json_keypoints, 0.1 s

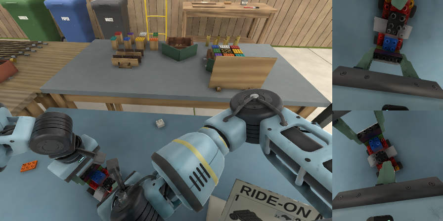R 354 118 832, 50 41 -76, 64 -77 1, 0. L 411 208 832, 1 0 -100, -82 57 -1, 63. Base. Head -7 46. Camera 200 -10 1297, 69 -8 -72, -12 -99 0
{"right": {"points": [293.7, 69.0, 923.2, 347.4, 125.8, 831.6, 360.2, 110.4, 831.8]}, "left": {"points": [410.4, 208.7, 951.9, 377.1, 231.9, 831.6, 445.2, 184.7, 832.2]}, "base": [0.0, 0.0, 0.000], "head": [-0.120, 0.799]}

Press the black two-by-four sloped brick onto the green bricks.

{"right": {"points": [294.1, 69.2, 921.7, 347.3, 126.0, 829.8, 360.7, 110.0, 830.0]}, "left": {"points": [410.5, 208.8, 957.0, 381.0, 229.0, 836.8, 441.2, 187.5, 837.3]}, "base": [0.0, 0.1, 0.000], "head": [-0.118, 0.798]}
